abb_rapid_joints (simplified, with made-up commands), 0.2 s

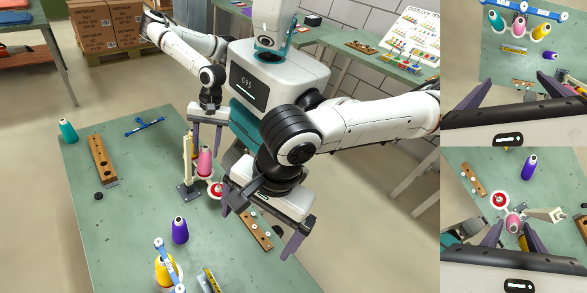R joints 113 13 -95 120 -82 74 56, 320 40 915, 16 15 -98, 77 -64 3, 57. L joints -14 132 20 95 -49 88 -143, 409 390 1048, 0 0 -100, 34 -94 0, 128. Torso joints 274. Base. Camera 610 525 1499, -42 -58 -70, -84 53 6
T_ROB_R: MoveAbsJ [112.8,12.9,-95.0,119.7,-81.8,73.6,56.3], v10, fine, tool0;
T_ROB_R: g_MoveTo 57.1;
T_ROB_L: MoveAbsJ [-13.6,132.2,20.5,95.2,-49.2,88.4,-142.6], v10, fine, tool0;
T_ROB_L: g_MoveTo 128.0;
Set_torso [274.5];
Set_base [0.0,0.0,0.0];

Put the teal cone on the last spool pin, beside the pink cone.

T_ROB_R: MoveAbsJ [115.8,14.6,-91.3,118.7,-77.4,76.6,55.4], v200, fine, tool0;
